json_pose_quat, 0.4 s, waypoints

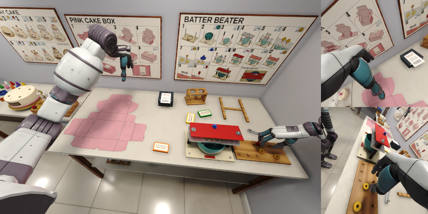R 493 -547 111, 0 0 -100, 28 96 0, 38, tips 22 29 153, 34 88 155, 9 87 155. L 743 286 348, 0 0 -100, -100 0 0, 119, tips 21 13 152, 30 -130 154, 6 -130 154. Base. Camera 106 9 748, 68 8 -73, 12 -99 0
{"right": {"position": [0.493, -0.547, 0.111], "rotation": [0.000, 0.143, 0.990, 0.000], "gripper": 0.038, "thumb": [0.022, 0.029, 0.153], "index": [0.034, 0.088, 0.155], "middle": [0.009, 0.087, 0.155]}, "left": {"position": [0.743, 0.286, 0.348], "rotation": [0.000, -0.707, 0.707, 0.000], "gripper": 0.119, "thumb": [0.021, 0.013, 0.152], "index": [0.030, -0.130, 0.154], "middle": [0.006, -0.130, 0.154]}, "base": [0.000, 0.000, 0.000]}

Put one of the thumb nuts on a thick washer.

{"right": {"position": [0.492, -0.555, 0.044], "rotation": [0.005, 0.148, 0.989, -0.001], "middle": [0.009, 0.087, 0.154]}, "left": {"position": [0.743, 0.287, 0.348]}}
